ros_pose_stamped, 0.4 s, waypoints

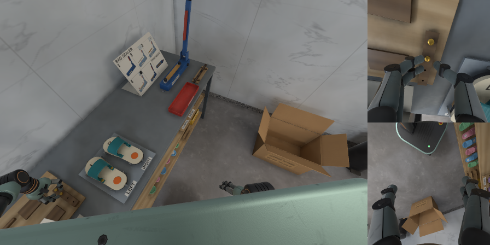R 164 -237 957, 6 0 -100, 85 53 5, 126, tips 0 -75 146, 12 74 147, -12 74 147. L 311 595 866, -1 0 -100, 90 -44 0, 18, tips 0 18 146, 12 -17 146, -12 -17 147. Base. Camera 120 -7 1679, 54 -7 -84, -13 -99 0
right_pose: {position: {x: 0.1645, y: -0.2370, z: 0.9566}, orientation: {x: 0.484, y: 0.874, z: 0.015, w: 0.027}}
right_gripper: {position: 0.1261}
right_thumb: {thumb_x: 0.0000, thumb_y: -0.0749, thumb_z: 0.1456}
right_index: {index_x: 0.0115, index_y: 0.0737, index_z: 0.1467}
right_middle: {middle_x: -0.0115, middle_y: 0.0737, middle_z: 0.1467}
left_pose: {position: {x: 0.3112, y: 0.5947, z: 0.8663}, orientation: {x: 0.850, y: 0.527, z: -0.003, w: 0.000}}
left_gripper: {position: 0.0178}
left_thumb: {thumb_x: 0.0000, thumb_y: 0.0180, thumb_z: 0.1456}
left_index: {index_x: 0.0115, index_y: -0.0169, index_z: 0.1463}
left_middle: {middle_x: -0.0115, middle_y: -0.0168, middle_z: 0.1466}
base: {forward: 0.0000, left: 0.0000, turn_left: 0.000}

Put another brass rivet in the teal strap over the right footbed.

right_pose: {position: {x: 0.1646, y: -0.2369, z: 0.9564}, orientation: {x: 0.484, y: 0.874, z: 0.015, w: 0.027}}
right_index: {index_x: 0.0115, index_y: 0.0736, index_z: 0.1468}
right_middle: {middle_x: -0.0115, middle_y: 0.0736, middle_z: 0.1468}
left_pose: {position: {x: 0.3109, y: 0.5943, z: 0.8409}, orientation: {x: 0.852, y: 0.524, z: 0.002, w: 0.000}}
left_gripper: {position: 0.0181}
left_thumb: {thumb_x: 0.0000, thumb_y: 0.0186, thumb_z: 0.1460}
left_index: {index_x: 0.0115, index_y: -0.0176, index_z: 0.1463}
left_middle: {middle_x: -0.0115, middle_y: -0.0167, middle_z: 0.1467}
base: {forward: -0.0001, left: 0.0001, turn_left: 0.000}
